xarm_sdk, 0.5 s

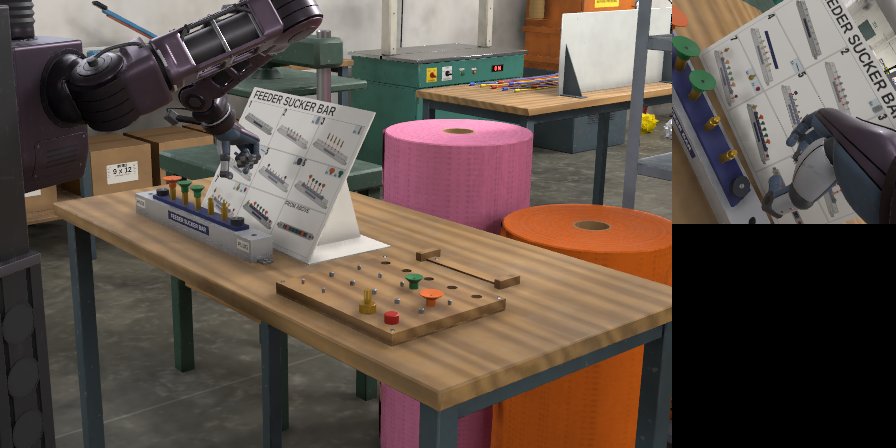R 446 -138 138, -1 -13 -99, 100 -2 0, 24, tips 13 14 91, 13 65 92, 5 36 63, -8 33 55, -18 33 50. Base. Camera -1039 -1154 550, 85 46 -27, 48 -88 0
arm.set_servo_cartesian([445.6, -137.5, 138.4, -179.8, 7.7, 89.1])
arm.set_gripper_position(257)
arm.move_thumb(13.1, 13.6, 91.0)
arm.move_index(13.2, 64.7, 92.0)
arm.move_middle(5.2, 36.5, 62.8)
arm.move_ring(-8.2, 33.3, 55.4)
arm.move_little(-17.8, 33.1, 49.7)
base.move(0.0, 0.0, 0.0)

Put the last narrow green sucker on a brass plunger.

arm.set_servo_cartesian([400.0, -253.0, 115.8, -179.9, 11.0, 88.2])
arm.set_gripper_position(260)
arm.move_thumb(12.9, 13.6, 91.4)
arm.move_index(12.9, 64.9, 92.0)
arm.move_middle(5.2, 36.5, 63.1)
arm.move_ring(-8.2, 33.1, 55.4)
arm.move_little(-17.6, 33.1, 49.5)
base.move(-0.2, -0.1, 0.0)
